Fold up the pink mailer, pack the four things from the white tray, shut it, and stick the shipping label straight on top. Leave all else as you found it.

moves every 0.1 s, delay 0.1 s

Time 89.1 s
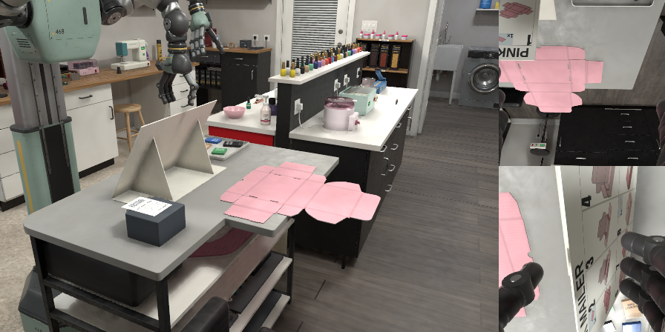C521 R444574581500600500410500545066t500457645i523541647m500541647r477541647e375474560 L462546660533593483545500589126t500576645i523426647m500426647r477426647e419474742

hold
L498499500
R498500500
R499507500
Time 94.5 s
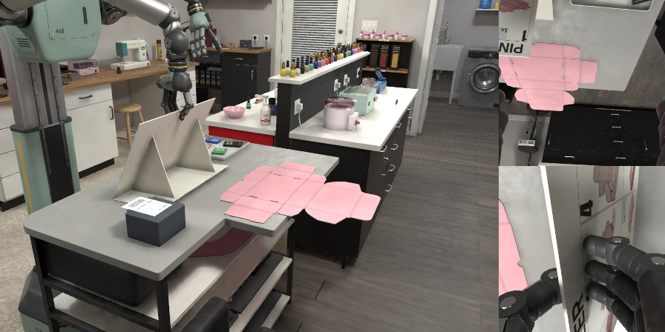C521 R442588583499600500411499545000t500491644i523510646m500510646r477509646e378482558 L461546660533593483545500589126t500576645i523426647m500426647r477426647e419474743

R496497500500500499500
hold
R499499500
hold
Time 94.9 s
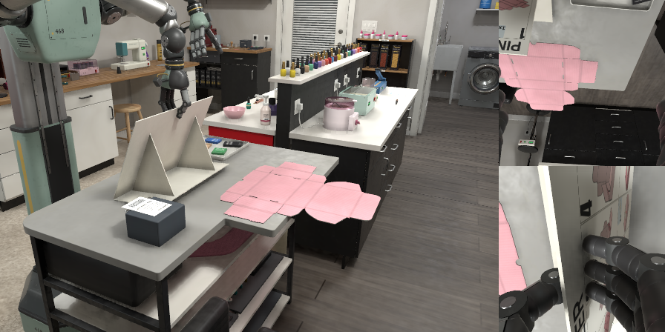C521 R441587584500600500410500545000t500491644i523510646m500509646r477509646e377482558 L462546660533593483545500589126t500576645i523426647m500426647r477426647e419474743

hold
hold
R498499500
Rt500517491i500490496m500490496r500491497
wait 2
R489495505
R479490510
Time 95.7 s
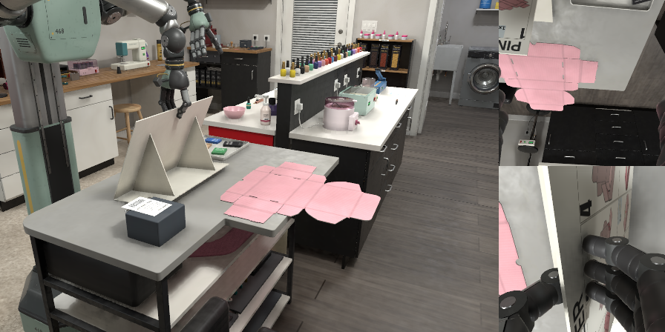C521 R438586585500600500410500545000t500491644i523509646m500509646r477509646e377481557 L462546660533593483545500589126t500576645i523426647m500426647r477426647e419474743

R474488512
R473488511
R473487511t500517491i500490495r500490495
R474486509500501500500
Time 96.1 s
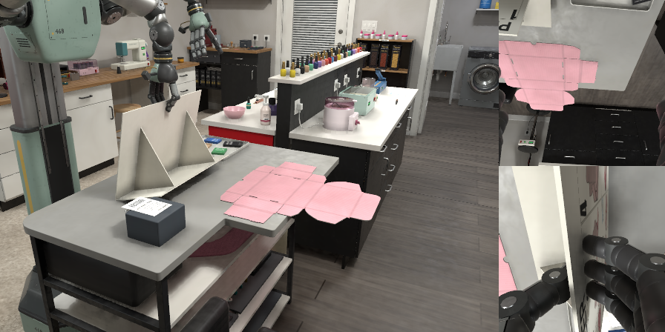C521 R429581590500600500410501545000t500493643i523509646m500509646r477509646e372476552 L461546660533593483545500589126t500576645i523426647m500426647r477426647e419474743

R475479506500503500500t500516492i500489495m500489495
R476473501500505500500
R473478491500510500500
R470488483500515500500e481493479
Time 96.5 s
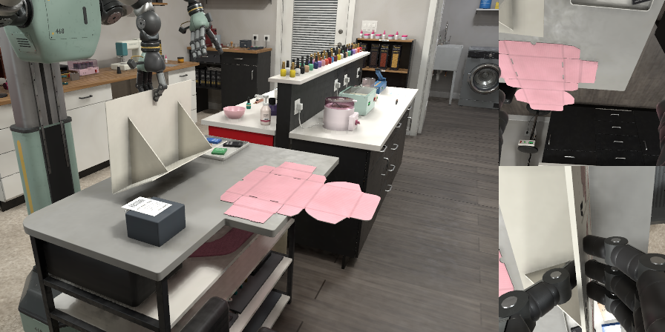C521 R418573590501600500415501552000t500493643i523509646m500509646r477509646e366471545 L462546660533593483545500589126t500576645i523426647m500426647r477426647e419474743

R467494478499518500500e479496476
R467497476499519499500e478499475
R468498476499518499500e476500474
R467497476499518500500e475501475
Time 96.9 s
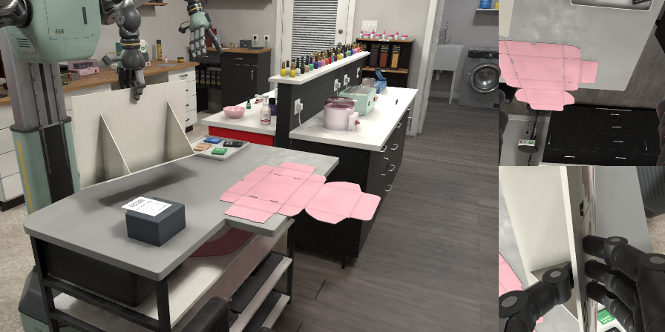C521 R403572579502600498435503576000t500493643i523509646m500509646r477509646e355470534 L461546660533593483545500589126t500576645i523426647m500426647r477426647e419474743

R466497476499519500500e474502476
R467498477499519499500e473502478
R468498475499519499500e471502479
R470497474499519499500e470503480
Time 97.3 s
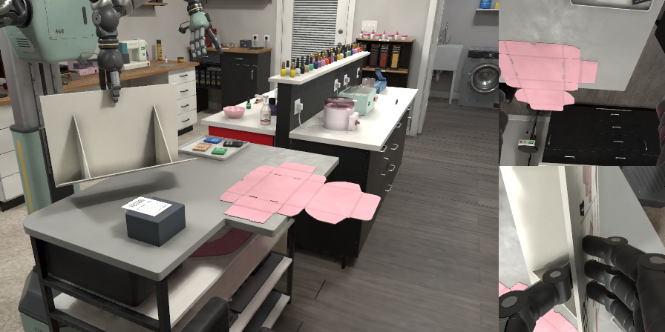C521 R391571570502600497456504590000t500493644i523508646m500509646r477509646e343470523 L461546660533593483545500589126t500576645i523426647m500426647r477426647e419475743

R472498473499518499500e470504482
R474499472498518499500e470505483
R475498471498519499500e469505485
R475498471498519498500e467506486
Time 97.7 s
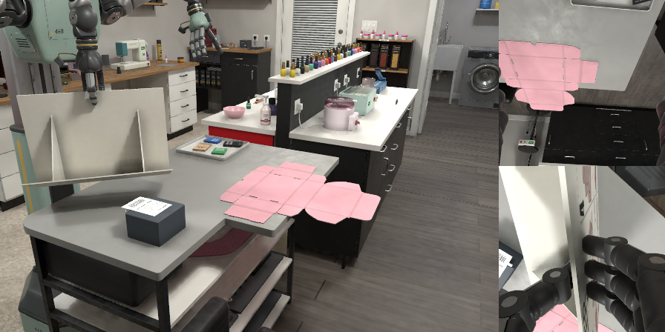C521 R380571557503600494483506598000t500493644i523508646m500509646r477509646e328472515 L461546660533593483545500589126t500576645i523426647m500426647r477426647e419475743

R476499471498518498500e467507487
R475499470497518498500
R475498471497519499500
R477498472498518499500
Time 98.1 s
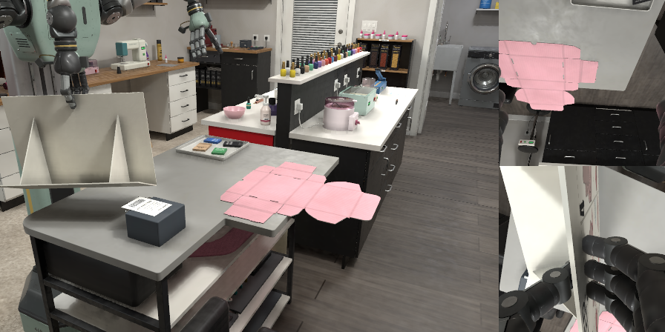C521 R369571544503599490511509599000t500493644i523508645m500509646r477509646e312476510 L461546660533593483545500589126t500576645i523426647m500426647r477426647e419475743

R483499473498515499500
R488500474499513500500
R491500476499512500500
R492500475499512500500
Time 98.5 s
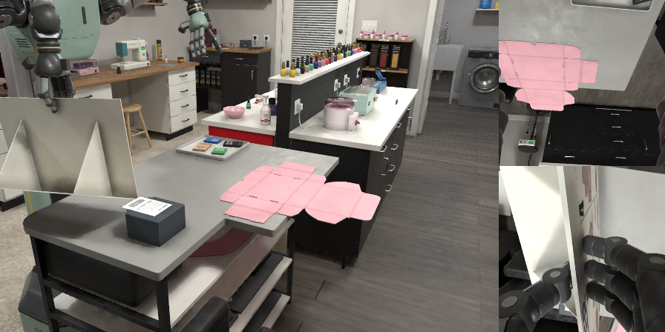C521 R363572531502599489534510594000t500493644i523508645m500508646r477508646e301482507 L461546660533593483545500589126t500576645i523426647m500426647r477426647e419474742

R492500475499511500500e486505499
R491500477499510500500e488503500
R494499486499507500500
hold
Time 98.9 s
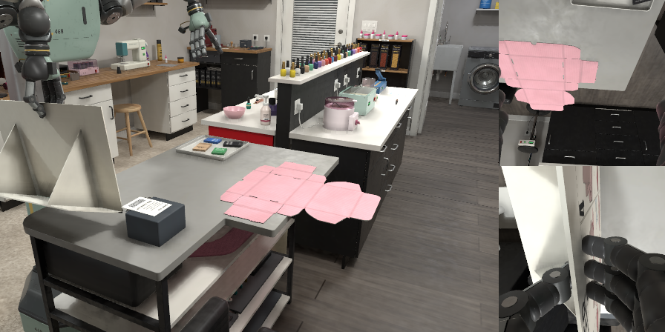C521 R360572523500599489545510589000t500493644i523508645m500508646r477508646e295484506 L461546660533593483545500589126t500576645i523426647m500426647r477426647e419474742

hold
hold
hold
R499498501
